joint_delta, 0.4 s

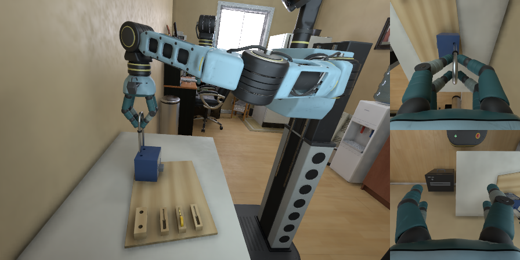R joints 88 39 -62 114 100 -115 -13, 390 -130 286, 0 0 -100, 0 100 0, 112, tips 19 -66 131, 19 66 131, -19 66 131, -19 -66 131. L joints 87 29 -74 63 -99 101 31, 594 210 194, 0 0 -100, 100 -2 0, 3, tips 18 10 130, 19 -9 131, -19 -10 131, -19 10 131. Torso joints 680. Base. Camera 478 715 394, -9 -92 -39, -99 5 9

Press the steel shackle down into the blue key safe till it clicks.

Ri500500500m500500500 L484508497515497485506497t500494498i500509496m500509496r500489495 B500500500
